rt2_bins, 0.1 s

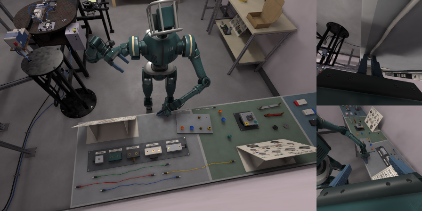R 330 -262 1361, 35 74 -58, 93 -19 32, 110. L 447 -39 876, 7 -71 -70, 100 10 1, 12. Base. Camera 1032 -113 2099, -48 5 -88, 7 100 3

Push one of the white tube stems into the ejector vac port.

0 128 128 128 128 128 128 0 128 128 128 128 128 128 255 128 128 128
